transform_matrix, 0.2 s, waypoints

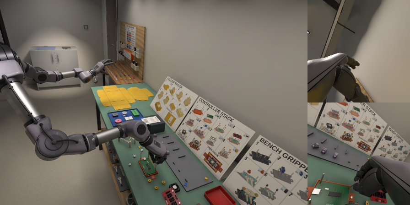R 462 -635 84, -1 1 -100, 73 -69 -1, 3, tips 15 36 124, 21 55 126, 5 53 124, -12 42 56, -28 39 51. L 817 218 288, 97 4 -23, -23 26 -94, 96, tips 15 12 123, 26 -105 124, 5 -106 125, -16 -106 122, -40 -102 103. Base. Camera -76 -1029 727, 69 57 -44, 66 -75 7
right matrix: 0.686 0.728 -0.008 0.462 0.728 -0.685 0.006 -0.635 -0.001 -0.010 -1.000 0.084; gripper: 0.003; thumb: 0.015 0.036 0.124; index: 0.021 0.055 0.126; middle: 0.005 0.053 0.124; ring: -0.012 0.042 0.056; little: -0.028 0.039 0.051
left matrix: -0.024 -0.228 0.973 0.817 -0.965 0.259 0.037 0.218 -0.261 -0.939 -0.226 0.288; gripper: 0.096; thumb: 0.015 0.012 0.123; index: 0.026 -0.105 0.124; middle: 0.005 -0.106 0.125; ring: -0.016 -0.106 0.122; little: -0.040 -0.102 0.103
base: 0.000 0.000 0.000

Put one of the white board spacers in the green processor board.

right matrix: 0.685 0.728 -0.008 0.462 0.728 -0.685 0.006 -0.635 -0.001 -0.010 -1.000 0.076; gripper: 0.000; thumb: 0.016 0.047 0.121; index: 0.020 0.048 0.123; middle: 0.005 0.051 0.123; ring: -0.011 0.041 0.057; little: -0.027 0.039 0.052
